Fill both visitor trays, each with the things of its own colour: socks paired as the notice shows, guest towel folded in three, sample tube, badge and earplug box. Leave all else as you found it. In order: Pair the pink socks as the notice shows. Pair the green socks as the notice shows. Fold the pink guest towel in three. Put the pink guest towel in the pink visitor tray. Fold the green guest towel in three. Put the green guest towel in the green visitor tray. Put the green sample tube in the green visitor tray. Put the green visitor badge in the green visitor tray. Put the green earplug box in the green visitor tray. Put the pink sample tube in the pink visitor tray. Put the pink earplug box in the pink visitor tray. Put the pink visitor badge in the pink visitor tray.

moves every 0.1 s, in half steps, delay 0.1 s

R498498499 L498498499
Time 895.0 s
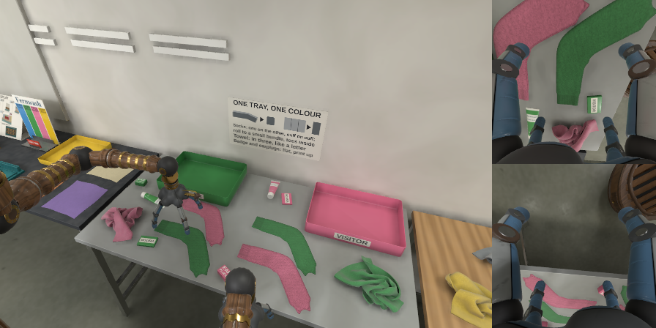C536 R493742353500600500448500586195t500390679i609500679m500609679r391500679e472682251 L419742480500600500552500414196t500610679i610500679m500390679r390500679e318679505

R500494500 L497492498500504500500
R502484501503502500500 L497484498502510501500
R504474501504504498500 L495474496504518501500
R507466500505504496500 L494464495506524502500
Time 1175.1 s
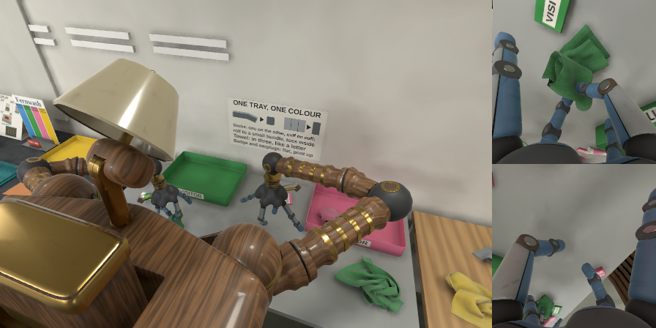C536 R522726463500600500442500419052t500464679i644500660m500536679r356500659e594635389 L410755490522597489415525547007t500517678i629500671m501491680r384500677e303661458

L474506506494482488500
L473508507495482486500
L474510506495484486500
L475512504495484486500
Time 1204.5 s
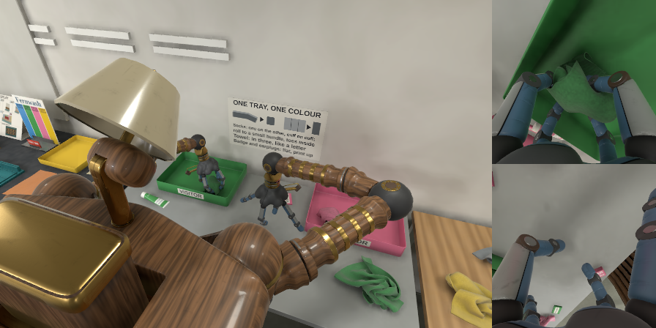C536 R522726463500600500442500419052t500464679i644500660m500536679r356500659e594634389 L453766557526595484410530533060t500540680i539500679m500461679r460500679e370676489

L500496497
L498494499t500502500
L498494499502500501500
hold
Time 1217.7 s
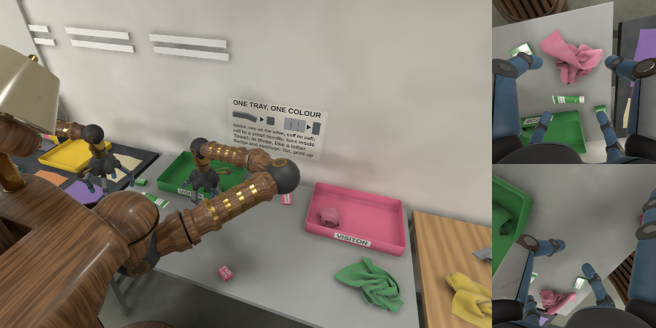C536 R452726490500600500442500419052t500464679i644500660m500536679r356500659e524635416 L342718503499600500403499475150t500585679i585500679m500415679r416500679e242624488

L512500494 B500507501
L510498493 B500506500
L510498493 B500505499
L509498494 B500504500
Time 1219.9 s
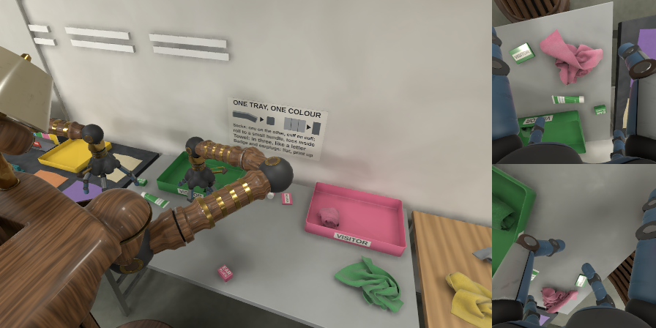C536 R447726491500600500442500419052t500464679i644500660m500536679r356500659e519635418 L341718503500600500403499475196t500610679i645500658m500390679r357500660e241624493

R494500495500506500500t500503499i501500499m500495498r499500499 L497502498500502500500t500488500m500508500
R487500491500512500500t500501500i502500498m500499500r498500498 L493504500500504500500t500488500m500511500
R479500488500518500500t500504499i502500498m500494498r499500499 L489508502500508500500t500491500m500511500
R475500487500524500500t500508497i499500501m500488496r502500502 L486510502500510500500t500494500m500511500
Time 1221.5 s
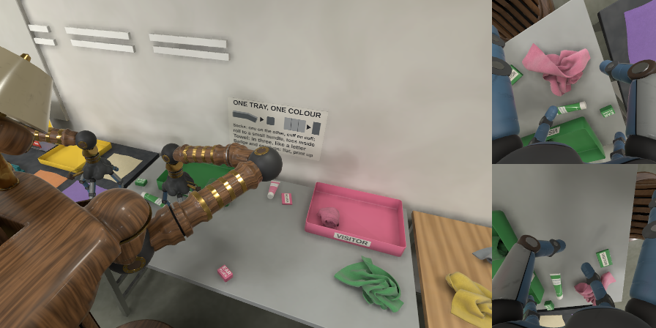C536 R425728481501600500402501478049t500465679i646500657m500534679r356500659e512633429 L329729508500600500400500504114t500572679i644500660m500439679r355500658e231632486

R468502482502528501500 L485512504500512500500t500488500m500513500
R468502482500528503500e484500518 L485512504500512500500t500488500m500513500
R468502482499528502500 L484512505500512500500t500487500m500513500
R470500483500530500500 L482512504502512501500t500487499m500512499
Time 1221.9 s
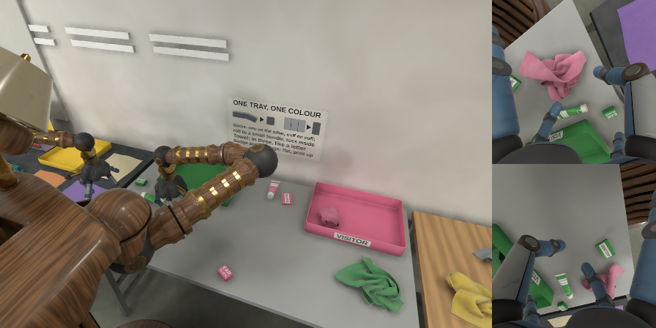C536 R417728478500600500400500500049t500465679i646500657m500534679r356500659e509633433 L325732509500600499401500513085t500559679i644500660m500454679r355500658e228634484

R470500483500530500500 L483512503502510501500t500487499m500506499
R470500483499528502500 L485512504500510500500t500487500m500505500e492502494
R470502483499528502500 L485512504500512500500t500488500m500502500
R468502482500528500500 L483512503500512500500t500498499i502500498m500505498
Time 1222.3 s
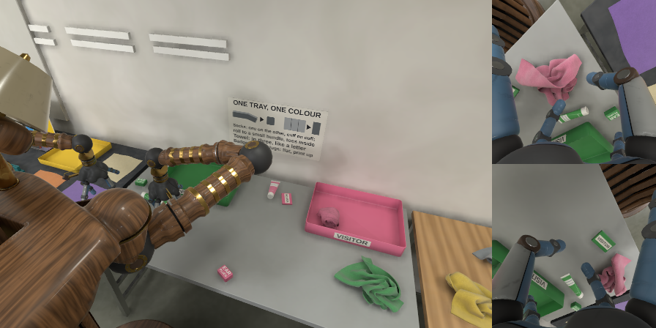C536 R410729475500600500403500523049t500465679i646500657m500534679r356500659e505633438 L321735511500600500402500522060t500543679i644500660m500463679r355500658e226635482

R470500481500528500500 L483512503500510500500t500490496i499500501m500518493r504500504
R468500482502528501500e478498521 L485510504502510501500t500499500i502500498m500501500r499500500
R470502483502528501500 L485510504502512501500t500490497i500500499m500510496r503500502
R470500483499528502500 L485512504500512500500t500485494i497500502m500516492r504500503
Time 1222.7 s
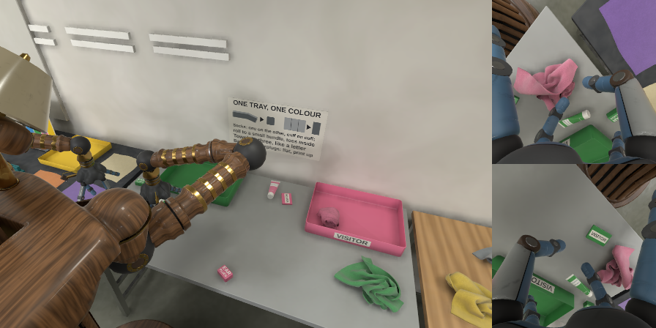C536 R403729471500600500411500545049t500465679i646500657m500534679r356500659e500632443 L318738512500600500405500531044t500535677i643500660m500472676r355500659e224637480

R470500483499528502500 L485512504501512498500t500501502i504500496m500493503r497500497
R470502483500528500500 L485512504501510498500t500506504i503500497m500488505r497500497
R475502484500526500500 L486510502500510500500i505500496r496500496
R478500486500520500500e484498515 L489508502502508501500r497500497
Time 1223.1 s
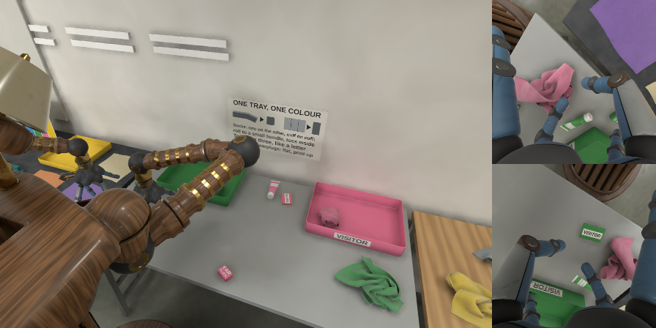C536 R396730468500600500423500563049t500465679i646500657m500534679r356500659e496633448 L314741514501600500408501539046t500534678i639500663m500469678r360500663e221639477

R485500489502514501500 L493506500502506501500r493500494
R490500490502510501500 L494502498500504500500i505500496
R495498494499506502500 L498500499i504500496
R500498497
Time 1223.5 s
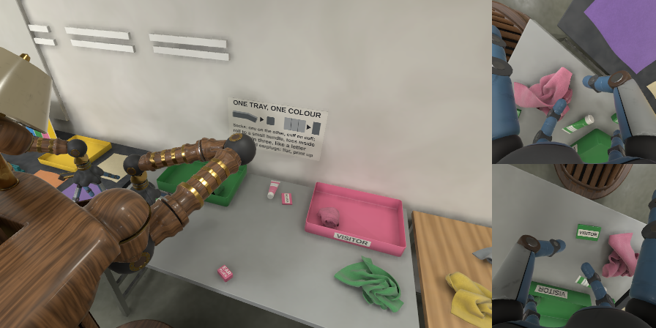C536 R393730466500600500430500571049t500465679i646500657m500534679r356500659e492633450 L312742514500600500410500543051t500535679i643500661m500465679r357500660e220639476

R501500498500500500500 Li504500496
Li503500497
Lt500497500i504500496m500502500
R502498497 L502502497500496500500t500496499m500504499
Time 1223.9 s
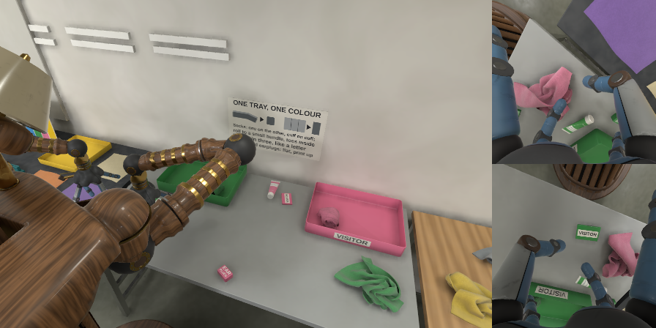C536 R393730467500600500430500572049t500465679i646500657m500534679r356500659e492633451 L312743514500600500410500543051t500535679i642500661m500465679r355500658e220640476

L506508495500492497500t500488495i501500499m500517493r502500502
L510516493500486497500t500499500i505500496m500501500r499500499
L512520494498480496500t500492496i503500498m500511495r501500501
L515520493499480494500t500504503i506500495m500494504r498500498e504524505
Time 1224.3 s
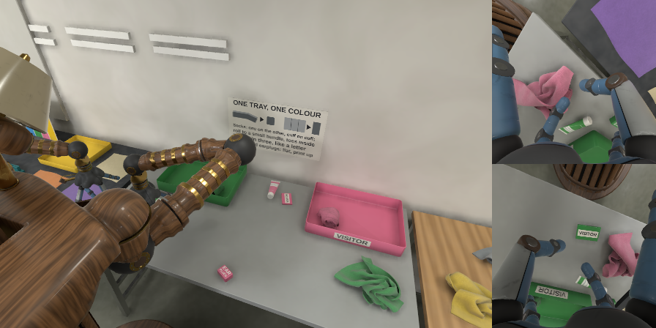C536 R393730466500600500430500572049t500465679i646500657m500534679r356500659e492633450 L314746514502600499406502535035t500528677i641500662m500474676r355500659e220642476

L513522492499480494500t500497499i502500498m500505499r500499500e500524503
L513524492499480494500t500505503i502500498m500493504r498500498e500530503
L513526492501482496500i501500499
L512532494501486496500i504500496r498500498
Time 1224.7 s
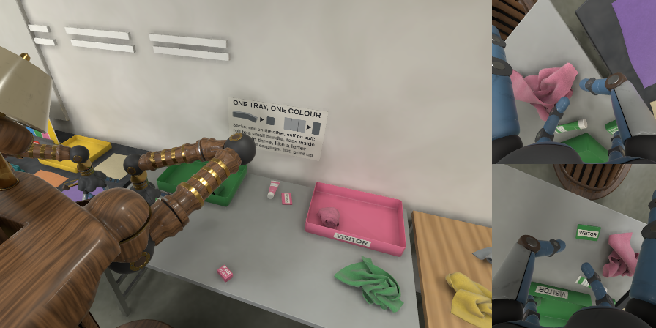C536 R393730466500600500430500572049t500465679i646500657m500534679r356500659e492633450 L317751513506600499402507520036t500529678i643500660m500473677r356500659e220647477

L509534494500488497500i504500496r497500497
L504526495r497500497
L502516497i504500496
hold
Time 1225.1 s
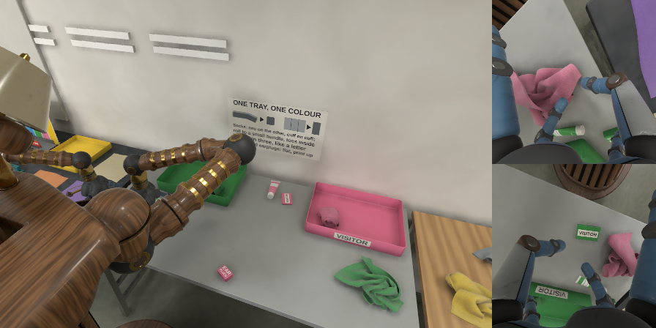C536 R393730467500600500430500572049t500465679i646500657m500534679r356500659e492633450 L318758512508600499401508513043t500531679i643500660m500469679r356500660e220654477

L502500497
hold
hold
L501502496
L501506496
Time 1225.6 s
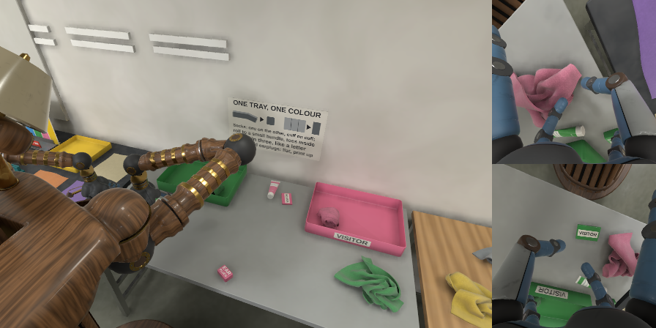C536 R393730466500600500430500572049t500465679i646500657m500534679r356500659e492633450 L318758512508600499401508513043t500531679i643500660m500469679r356500660e220655477

L501512496
L502518494501500498500
L502520494
L499518494
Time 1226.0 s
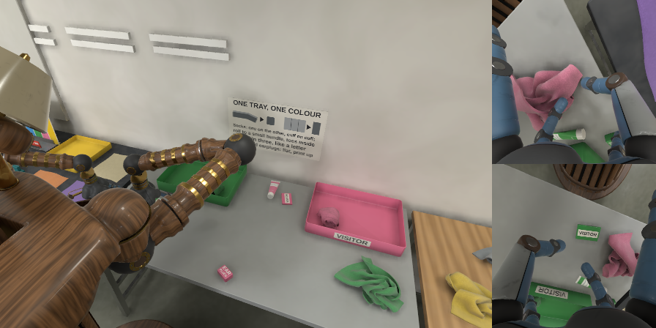C536 R393730467500600500430500572049t500465679i646500657m500534679r356500659e492633450 L318762511509600499401509514043t500531679i643500660m500469679r356500660e220657477

L501518496
L502520497
L502520497e505512506
L501518496e504508505
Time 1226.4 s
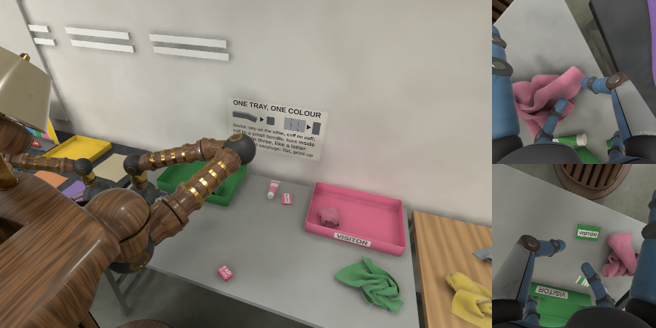C536 R393730466500600500430500572049t500465679i646500657m500534679r356500659e492633450 L318766511509600499401509514043t500531679i643500660m500469679r356500660e220661477

L500512497500500500500
L501508498
hold
hold
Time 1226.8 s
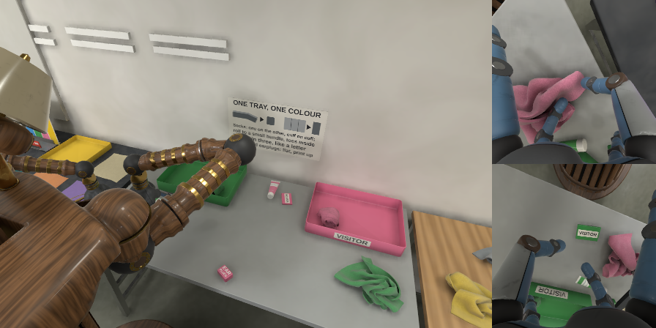C536 R393730466500600500430500572049t500465679i646500657m500534679r356500659e492633450 L318770511509600499401509513043t500531679i643500660m500469679r356500660e221662477

hold
L501500498500500497500t500495500i503500497m500505500r498500498
L500500497499500494500
L500500497499500494500t500495500m500505500
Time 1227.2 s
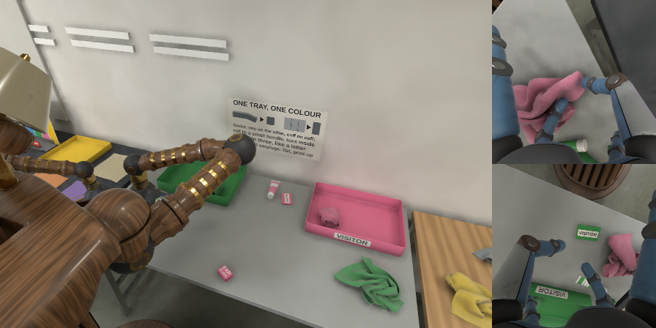C536 R393730467500600500430500572049t500465679i646500657m500534679r356500659e492633450 L318770511511599498402511514039t500529679i643500660m500471679r357500660e220663477

L501500498499498494500t500495500m500506500
Lt500495500m500506500
Lt500495500m500506500
Lt500495500m500507499
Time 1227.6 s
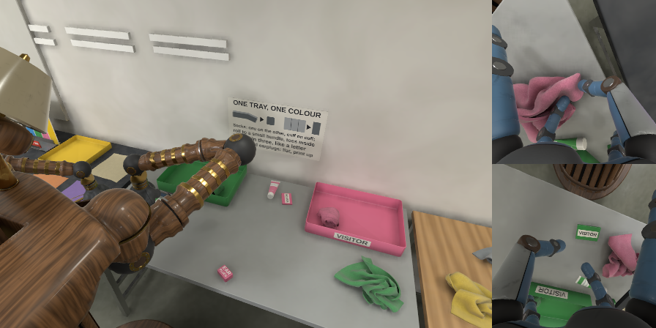C536 R393730466500600500430500572049t500465679i646500657m500534679r356500659e492633450 L318770511514599498402514513028t500523679i642500661m500476680r357500661e219664474

Lt500495500m500507499
Lt500494500m500507499
Lt500494499m500507499
Lt500494499m500505499
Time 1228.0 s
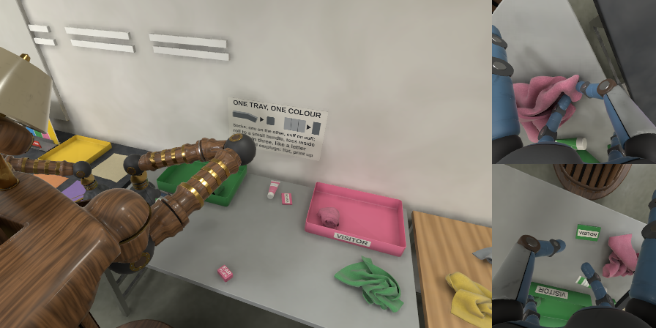C536 R393730466500600500430500572049t500465679i646500657m500534679r356500659e492633450 L319770511514599498402514513019t500518680i642500661m500480680r357500661e219664474

L500500497t500493499m500503498
Lt500495499
Lt500493496i502500498m499514494r498500498
Lt500489493i499500501m499523489r502500501
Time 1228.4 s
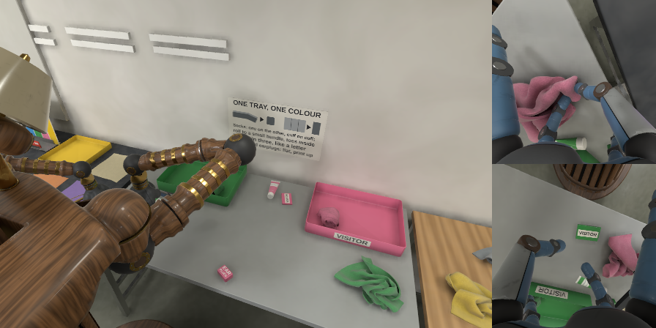C536 R393730466500600500430500572049t500465679i646500657m500534679r356500659e492633450 L318770511514599498402514513015t500514680i642500661m501479681r357500661e219664474

Lt500485490i495500504m499529484r506500504
Li492500506r507500506
Li492500506r505500504
Li492500506r503500502
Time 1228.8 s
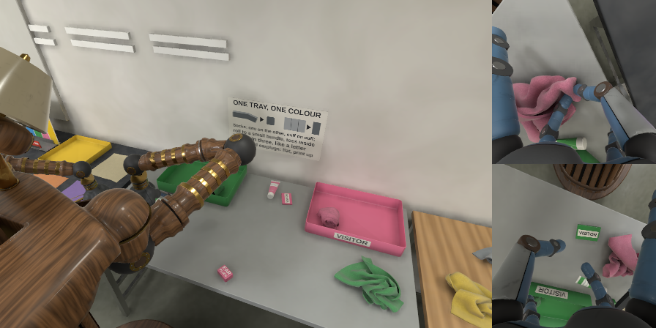C536 R393730466500600500430500572049t500465679i646500657m500534679r356500659e492633450 L318770511514599498402514513007t500511678i636500666m501485679r367500668e219664474

Li492500505r503500502
Lr503500502
Li498500501r503500502
Li496500502
Li494500503
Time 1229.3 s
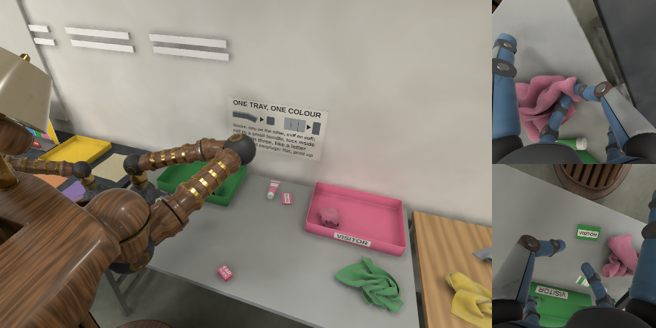C536 R393730466500600500430500572049t500465679i646500657m500534679r356500659e492633450 L318770511514599498402514513007t500511678i627500672m501485679r371500671e219664474

Li494500503
Li495500503
L500498497i495500502
L498494499
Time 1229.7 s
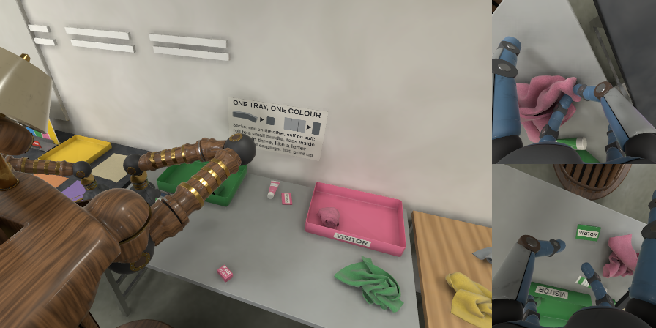C536 R393730466500600500430500572049t500465679i646500657m500534679r356500659e492633450 L318770511514599498402514513007t500511678i621500675m501485679r372500672e219664474

L498488499i498500501
L499482502i497500501
L498478503502502501500
L498474503502504501500
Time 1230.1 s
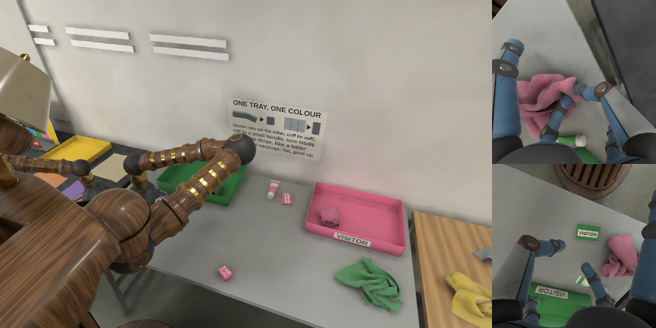C536 R393730467500600500430500572049t500465679i646500657m500534679r356500659e492633450 L318767511514599498402514513007t500511678i617500677m500485679r372500672e218662474

L495472504500506500500
L495472506500510500500
L493474510500514500500
L492476511500516500500
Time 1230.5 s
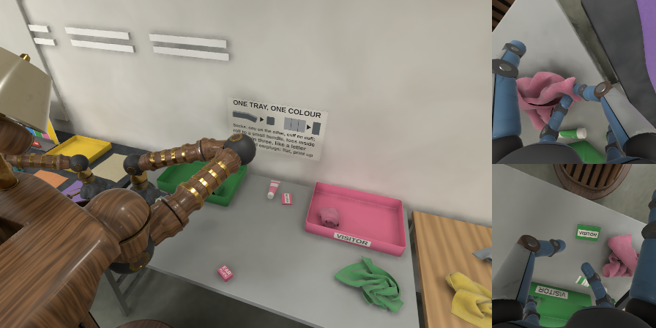C536 R393730466500600500430500572049t500465679i646500657m500534679r356500659e492633450 L317761513513599498403514519007t500511678i615500677m500485679r372500672e218658473

L493480513500516500500e503476507
L495484511500516500500
L496486509500514500500
L496490505500510500500
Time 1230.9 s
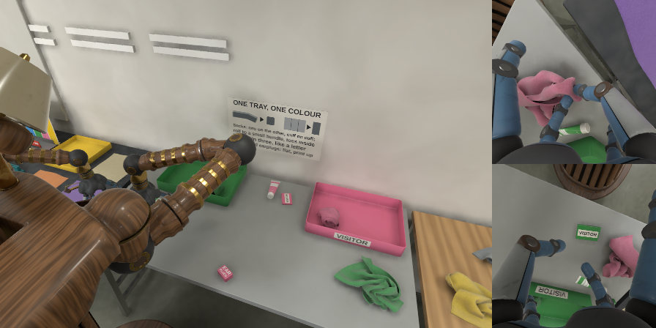C536 R393730467500600500430500572049t500465679i646500657m500534679r356500659e492633450 L315758516513599496406514531007t500511678i615500677m499485679r372500672e218653474

L496492502500508500500
hold
hold
hold
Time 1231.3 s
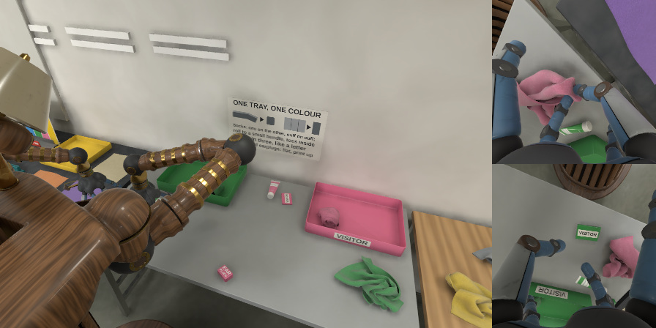C536 R393730466500600500430500572049t500465679i646500657m500534679r356500659e492633450 L314756517513599495407514535007t500511678i615500677m499485679r372500672e218652474

R490504500500504500500t500503499m500497499r498500498
R476512505500510500500t500506497i496500503m500492497r501500500 L501498498497500500500
R463518507500514500500t500503499i499500500m500497499r498500498 L501498498494500498500
R453522510500518500500t500505498i496500503m500493497r500500499 L502498501494500498500
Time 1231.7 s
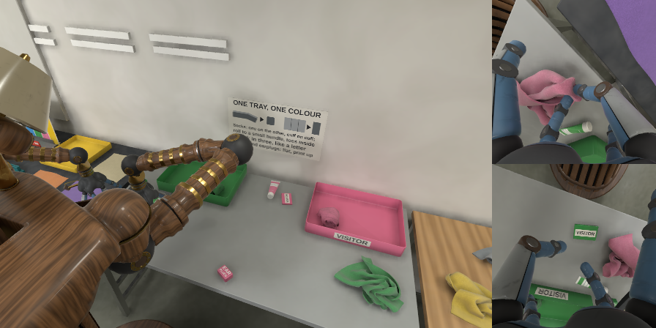C536 R389732468500600500434500575041t500469677i644500659m500530677r358500661e490635453 L314756517513599493407515535007t500511678i615500677m499485679r372500672e218652474

R447526511500522500500t500507498i493500505m500490496r502500501e447520539 L501498498492500497500
R445530512502524501500t500498502i503500498m500504502r497500497e446522537 L501498498492502497500
R443528513502522501500t500495502i504500497r497500497e441526537 L501498498492500497500
R445528512502522501500m500509504r493500495 L501498498492500497500
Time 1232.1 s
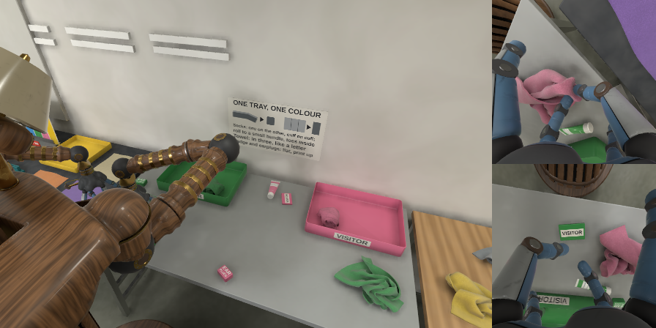C536 R377738471500600499448501585035t500472677i642500660m500526676r363500665e479639461 L314756517515598488408519534007t500511678i615500677m499485679r372500672e219653475

R443530513502524501500 L501498498492500497500
R443530513502524501500 L501498498492500497500
R442528512502522501500r494500495e440526525 L501498498492502497500
R443528513502522501500 L501498498492502497500
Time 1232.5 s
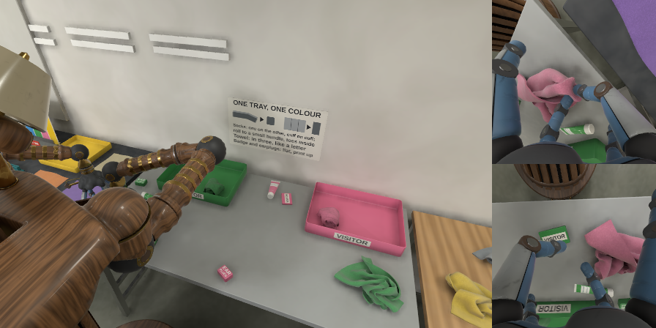C536 R364745475500600499464501593045t500467679i646500658m500532679r358500661e466646469 L314756517518597482408523533007t500511678i615500677m499485679r372500672e219654476

R445528512502518501500 L501498498491500499500
R445530512502514501500 L503498500491500499500
R447536511502512501500e444530516 L503498500492500497500e507512507
R449538510502510501500e446528513 L501498498492500497500e505508506
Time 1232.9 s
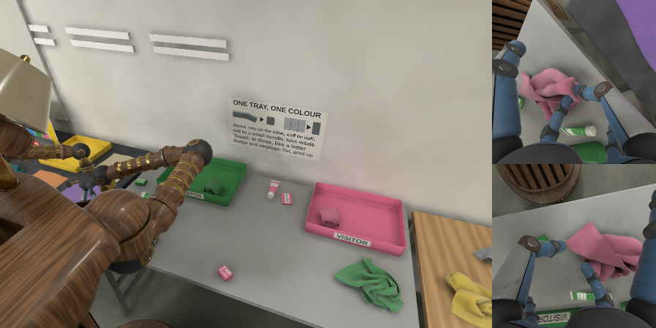C536 R351752478501600499477501597046t500467679i646500658m500533679r354500657e453652473 L315757517519595475409527532006t500511678i615500677m499485679r372500672e220657477

R455534507e457528508 L501498498494500498500e509504511
R465528504e461526506 L501498498494500498500
R473520503e475518504 L501498498496500499500
R482514502e479516502
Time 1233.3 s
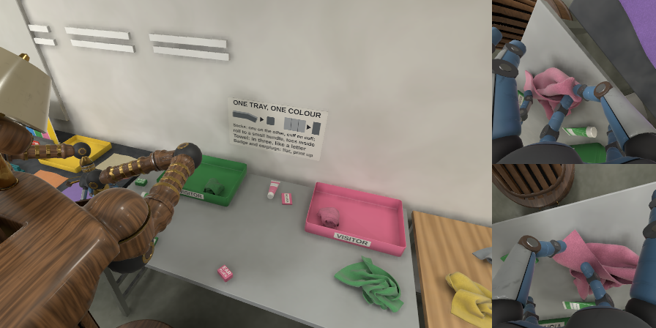C536 R342760480501600500480501598046t500467679i646500658m500533679r354500657e442658476 L314756517521593470409530530006t500511677i615500677m499485679r372500672e221657478

R491508499e492508501 L502498497498500499500
hold
L500498497
hold
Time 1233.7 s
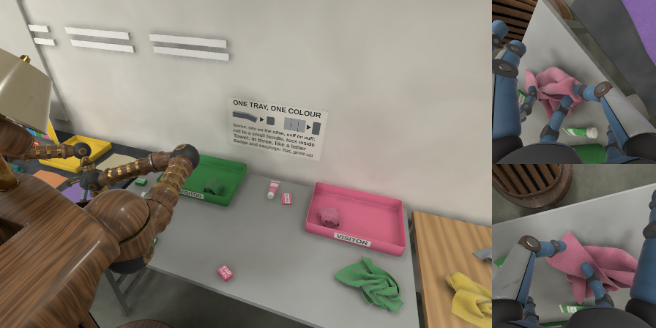C536 R340761481500600500480500598046t500467679i646500658m500533679r354500657e439660476 L315757517521593469410531530006t500511677i615500677m499485679r372500672e221659478

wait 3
R504500498
hold
hold
R501498498
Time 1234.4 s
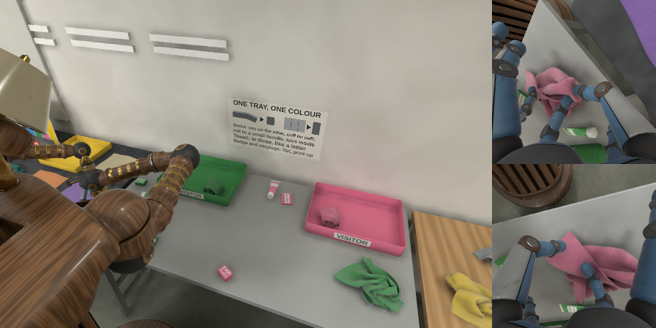C536 R340762481500600500480500598046t500467679i646500658m500533679r354500657e440660476 L314756517521593469410530530006t500511677i615500677m499485679r372500672e221658478

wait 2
R502502494502500501500
R501506491504498501500
R501510488506496502500
R499512487506496502500
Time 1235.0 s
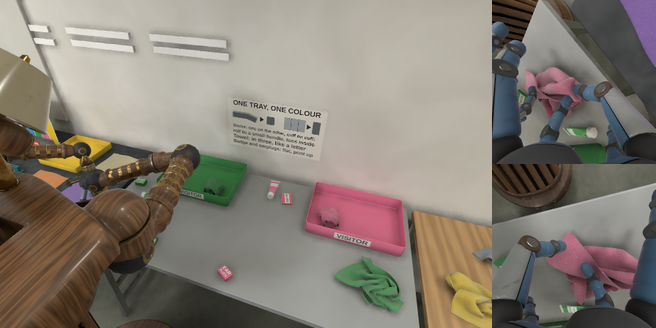C536 R341762480500600501480499598046t500467679i646500658m500533679r354500657e440660476 L314756517521593469410530530006t500511677i615500677m499485679r372500672e221658478

R500514490506498502500
R500514490
R501516491504498501500
R501516496
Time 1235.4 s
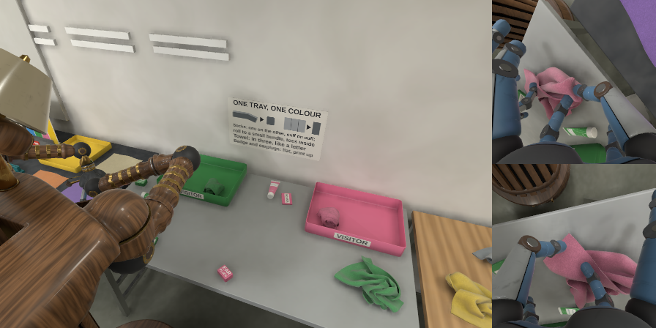C536 R340766478499600505478495597046t500467679i646500658m500533679r354500657e440662476 L314756517521593469410530530006t500511677i615500677m499485679r372500672e221658478

R502514497
R502512497
R501510498
hold
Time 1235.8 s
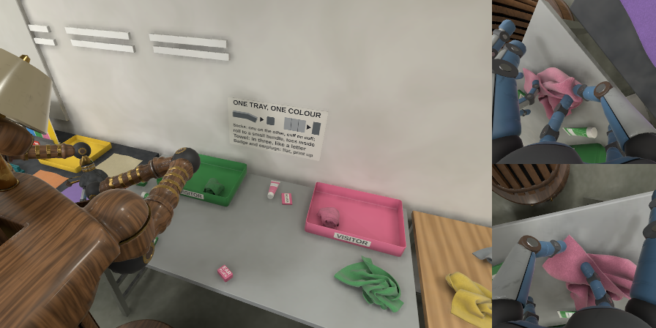C536 R340769478499600507477493597046t500467679i646500658m500533679r354500657e440664476 L314756517521593469410530530006t500511677i615500677m499485679r372500672e221658478

hold
hold
hold
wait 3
Rm501501500
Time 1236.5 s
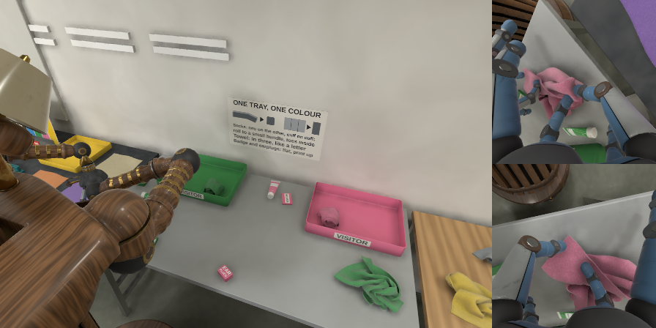C536 R340770478498600507477493597045t500467679i646500658m500532679r354500657e439664476 L314756517521593469410530530006t500511677i615500677m499485679r372500672e221658478

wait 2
R501502496m501501501
R501502496498500499500
R502504497496500499500
R501504498494500498500
